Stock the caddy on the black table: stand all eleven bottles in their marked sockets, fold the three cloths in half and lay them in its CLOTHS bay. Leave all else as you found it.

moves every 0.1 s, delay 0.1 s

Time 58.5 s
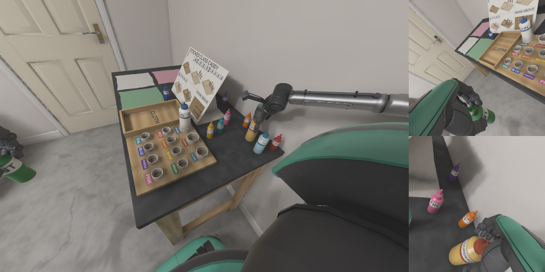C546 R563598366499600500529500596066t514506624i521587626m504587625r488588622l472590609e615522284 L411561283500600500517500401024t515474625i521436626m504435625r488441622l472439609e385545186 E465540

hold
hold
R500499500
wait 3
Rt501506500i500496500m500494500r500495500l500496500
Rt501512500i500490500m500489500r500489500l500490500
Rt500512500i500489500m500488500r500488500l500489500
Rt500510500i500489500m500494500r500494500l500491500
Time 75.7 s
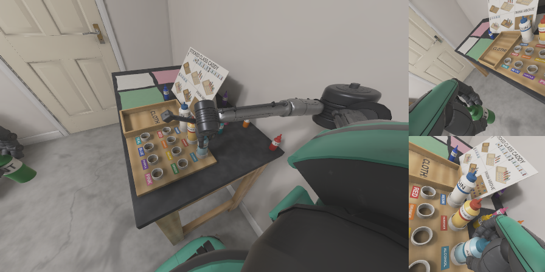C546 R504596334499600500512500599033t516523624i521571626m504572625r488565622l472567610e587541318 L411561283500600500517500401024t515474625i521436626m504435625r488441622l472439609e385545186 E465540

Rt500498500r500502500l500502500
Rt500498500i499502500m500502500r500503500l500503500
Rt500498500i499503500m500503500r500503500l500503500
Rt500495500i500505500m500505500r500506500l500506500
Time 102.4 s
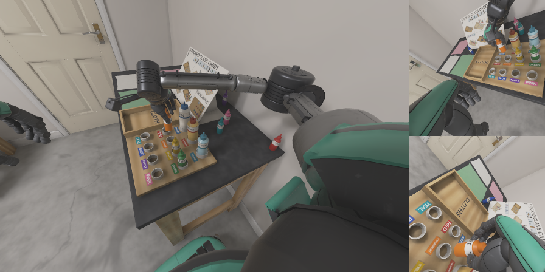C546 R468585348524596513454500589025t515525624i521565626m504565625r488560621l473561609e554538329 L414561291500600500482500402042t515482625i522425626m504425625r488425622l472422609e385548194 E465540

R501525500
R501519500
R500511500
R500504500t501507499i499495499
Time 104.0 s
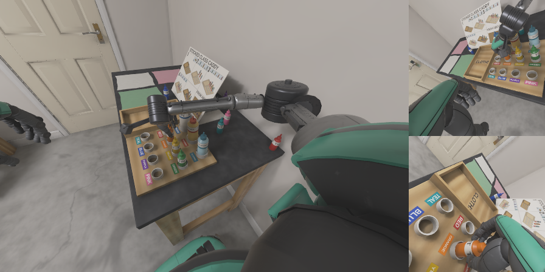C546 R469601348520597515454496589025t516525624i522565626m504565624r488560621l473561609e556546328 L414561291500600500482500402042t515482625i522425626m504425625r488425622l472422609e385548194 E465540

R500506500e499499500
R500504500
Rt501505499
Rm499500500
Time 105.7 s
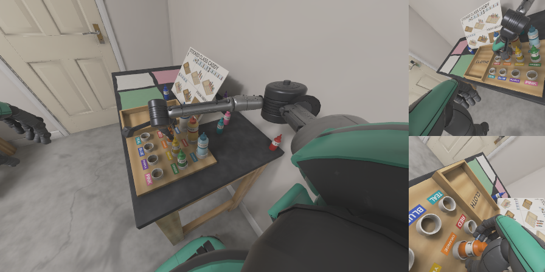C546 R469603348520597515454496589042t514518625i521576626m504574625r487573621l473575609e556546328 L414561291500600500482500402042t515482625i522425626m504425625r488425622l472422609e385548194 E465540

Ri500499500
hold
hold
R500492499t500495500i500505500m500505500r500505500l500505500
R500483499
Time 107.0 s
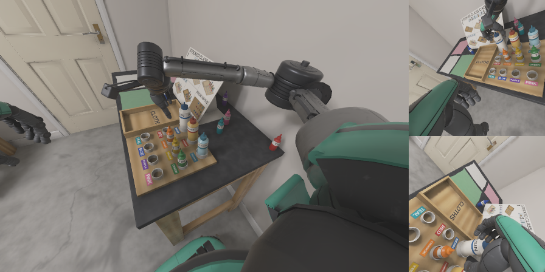C546 R470571348520597515454496589052t515513625i521580625m504580625r487580621l473583609e557535329 L414561291500600500482500402042t515482625i522425626m504425625r488425622l472422609e385547195 E465540

R528480504500498499500
R537492503500498498500
R543498505500497497500
R546502505500497497500
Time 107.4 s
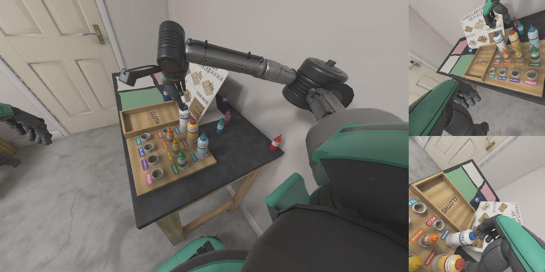C546 R483565350522596516451496587052t515513625i521580625m504580625r487580621l473583609e567533327 L414562291500600500482500402042t515482625i522425626m504425625r488425622l472422609e385548194 E465540

R548503505500497497500
R548504505500497497500
R548504505500497497500
R548503505500497497500
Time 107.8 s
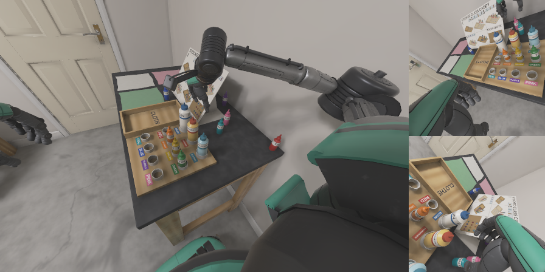C546 R503566353525595518447498585052t515513625i521580625m504580625r487580621l473583609e587534318 L414562291500600500482500402042t515482625i522425626m504425625r488425622l472422609e385548194 E465540

R548503504500497497500
R548504502500497498500
R548504501500496498500e535500456
R548505499501496499500e531502452
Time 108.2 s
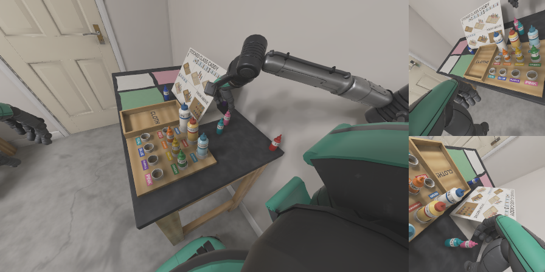C546 R524568355527594519443500582052t515513625i521580625m504580625r487580621l473583609e605533303 L414562291500600500482500402042t515482625i522425626m504425625r488425622l472422609e385548194 E465540

R548506496501495499500
R548505494501495500500
R548507493500495499500
R548506494500495499500
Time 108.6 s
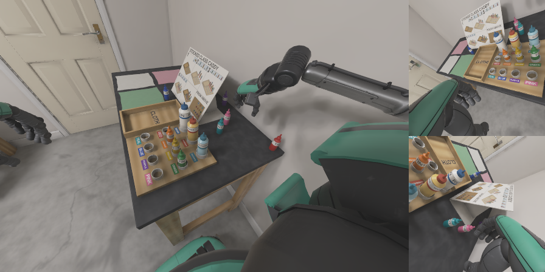C546 R545570353527594523437499578052t515513625i521580625m504580625r487580621l473583609e617533280 L414561291500600500482500402042t515482625i522425626m504425625r488425622l472422609e385548194 E465540

R548506494500494499500e509504446
R548507493501494500500e503505449
R548507493501494500500e499506456
R547508494500495499500e498506463
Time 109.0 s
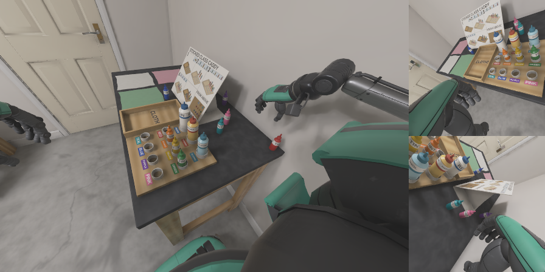C546 R566573351525593527431498572052t515513625i521580625m504580625r487580621l473583609e621534257 L414561290500600500482500402042t515482625i522425626m504425625r488425622l472422609e385547194 E465540

R542512495500495499500e497506471
R535519496501495499500e496507479
R526529499e497506488
R517538501e499505495
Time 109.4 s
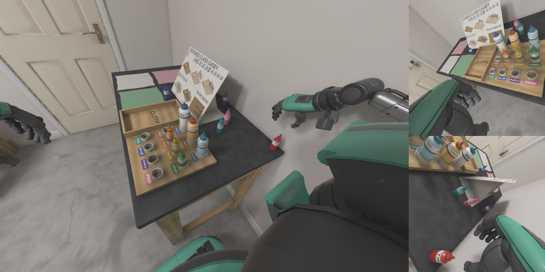C546 R582579350524592530426498567052t515513625i521580625m504580625r487580621l473583609e620537243 L414561291500600500482500402042t515482625i522425626m504425625r488425622l472422609e385548195 E465540

R510544502e500505500
R506545502e501504503
R503541501e501504505
R501533500e501503505
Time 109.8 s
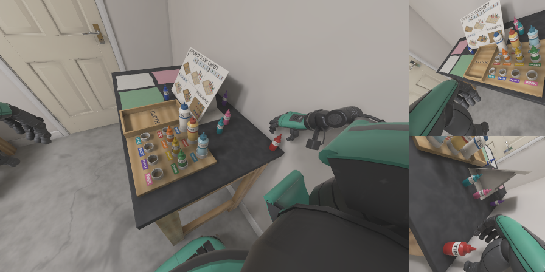C546 R587598351524592530426498567052t515513625i521580625m504580625r487580621l473583609e620539243 L414561291500600500482500402042t515482625i522425626m504425625r488425622l472422609e385548194 E465540

R500524499e501500505
R500515499e501496504
R500507499e500498504
R500502500
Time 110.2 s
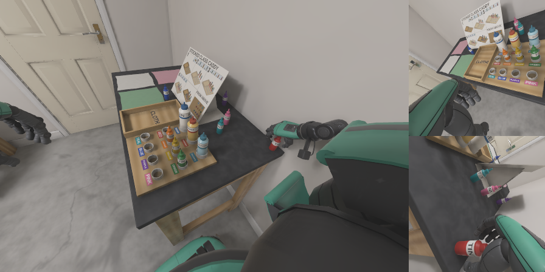C546 R587608351524592530426498567052t515513625i521580625m504580625r487580621l473583609e620539245 L414561291500600500482500402042t515482625i522425626m504425625r488425622l472422609e385547194 E465540

hold
hold
R500499501t500504500i500497500m500497500r500497500l500498500
R500499502t500510500i500492500m500491500r500492500l500493500
Rt500513500i500488500m500488500r500488500l500489500
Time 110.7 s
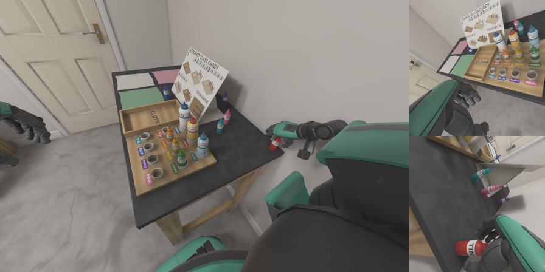C546 R587608351524592530426498567048t515516625i521578625m504578625r487579621l473581609e620539245 L414561291500600500482500402042t515482625i522425626m504425625r488425622l472422609e385548194 E465540

Rt500511500i500488500m500488500r500488500l500490500
R500500500t500504499i500498500m500499500r500494500l500493500
Rt500509498i500496499m500498499r500495500l500494500
Rt501514496i500494498m500497498
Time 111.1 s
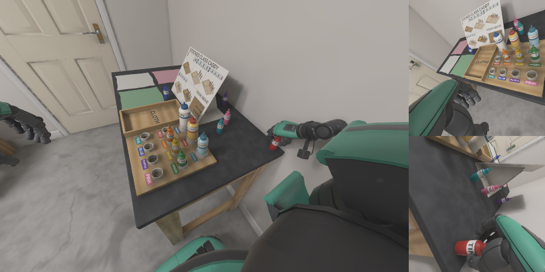C546 R587608351524592530426498567027t515526624i521569625m504568625r487566622l472569610e620539246 L414561291500600500482500402042t515482625i522425626m504425625r488425622l472422609e385548194 E465540

Ri500493498m500496499
Ri500492498m500496499r500498500l500498500
Rr500499500
hold
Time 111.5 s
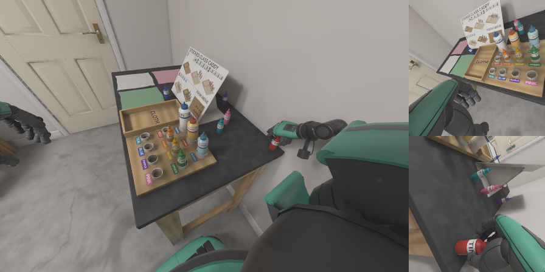C546 R587608351524592530426498567024t515529624i521568625m504568625r487563622l472565610e620539246 L414561291500600500482500402042t515482625i522425626m504425625r488425622l472422609e385548194 E465540

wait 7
R499494500
R498487499
R497479499
R496472499e499496496
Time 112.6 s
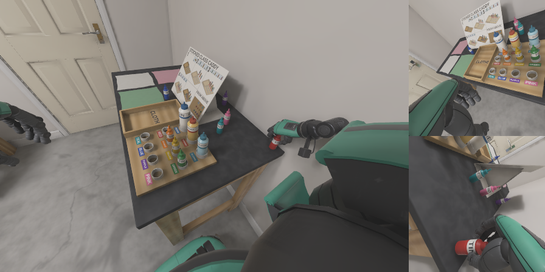C546 R586605351524592530426498567024t515529624i521568625m504568625r487563622l472565610e620538245 L414561291500600500482500402042t515482625i522425626m504425625r488425622l472422609e385548194 E465540

R492467499e499497497
R486464500e500497499
R477468501500501500500e501496506
R470473503500503500500e502497514
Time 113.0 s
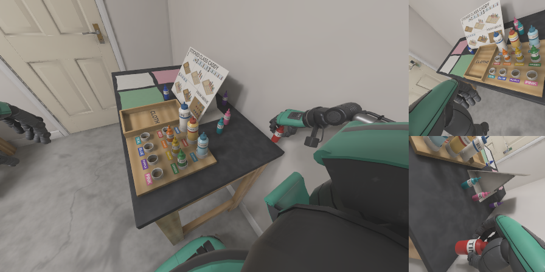C546 R583592351524592530426498567024t515529624i521568625m504568625r487563622l472565610e620536244 L414561291500600500482500402042t515482625i522425626m504425625r488425622l472422609e385548195 E465540

R464479505500504500500e503498522
R459481505501504501500e503500526
R458482505501504501500e502500531
R458482505501504501500e500500536
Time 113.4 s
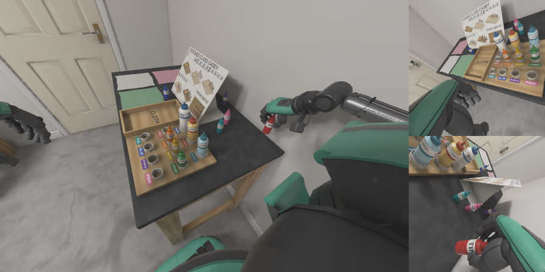C546 R568582352525592529429498570024t515529624i521568625m504568625r487563622l472565610e621536252 L414561291500600500482500402042t515482625i522425626m504425625r488425622l472422609e385548194 E465540

R457482505501504500500e498500541
R457482506501504500500e496499544
R458482506501503501500e490498547
R458482505500503501500
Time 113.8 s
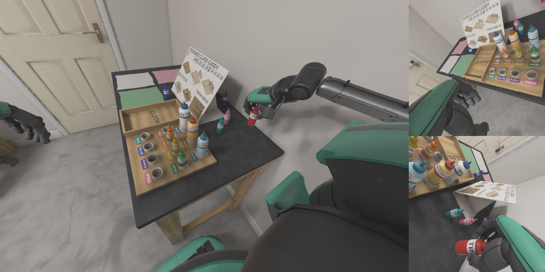C546 R550574353527592528433497574024t515529624i521568625m504568625r487563622l472565610e620535270 L414561290500600500482500402042t515482625i522425626m504425625r488425622l472422609e385547194 E465540

R458483504500504501500
R457483505501504500500
R457485505501503500500
R457488505501503500500
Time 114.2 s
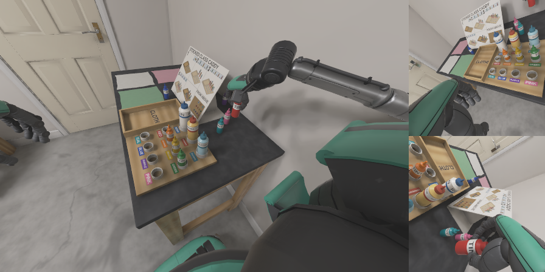C546 R531567355527592527437496578024t515529624i521568625m504568625r487563622l472565610e612533291 L414560290500600500482500402042t515482625i522425626m504425625r488425622l472422609e385547195 E465540

R456492505
R455495505500502500500e463494541
R455496505m501495498
R455497505501501500500
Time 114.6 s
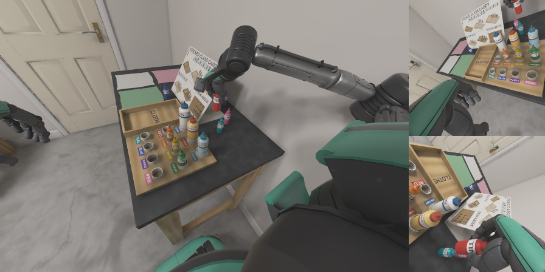C546 R513563357528592526440496580024t515529624i521568625m504568625r487563622l472565610e597532310 L414561290500600500482500402042t515482625i522425626m504425625r488425622l472422609e385547194 E465540

R455500504501501500500
R455499505
R455499505500501501500
R455498505500502501500e454496517
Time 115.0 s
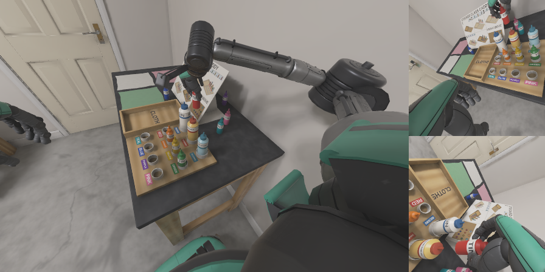C546 R493563359529592526442495581024t515529624i521568625m505567625r487563622l472565610e578531323 L414561291500600500482500402042t515482625i522425626m504425625r488425622l472422609e385548194 E465540

R455498504e455494513
R456499504501501500500e457494509
R460503504e460498506
R466509504500501500500
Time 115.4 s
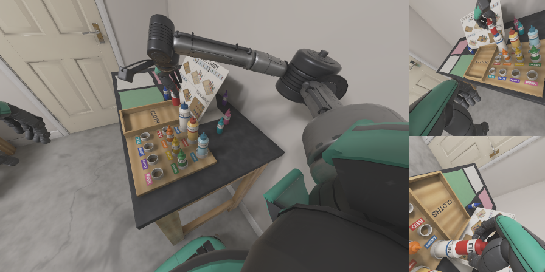C546 R473563361529592525444496583024t515529624i521568625m505567625r487563622l472565610e559529329 L414561291500600500482500402042t515482625i522425626m504425625r488425622l472422609e385548194 E465540

R475519503
R483527502
R492536501501500501500
R498541500
